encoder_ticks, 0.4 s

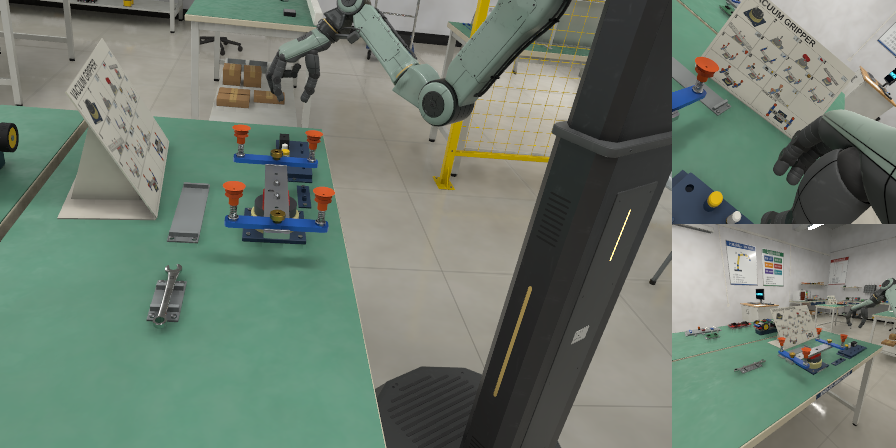R joints -11 23 99 32 -95 -45, 613 222 982, 2 4 -100, 41 91 5, 42, tips 19 25 149, 30 86 150, 8 87 150, -14 48 80. Torso joints 703. Base. Camera -626 1004 1432, 69 -54 -48, -56 -82 11
1927,2308,3174,2408,963,1541,42,19,25,149,30,86,150,8,87,150,-14,48,80,703,0,0,2048

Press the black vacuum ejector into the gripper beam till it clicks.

1968,2355,2979,2407,1090,1463,42,20,26,149,30,86,150,8,87,150,-14,48,80,703,0,0,2048
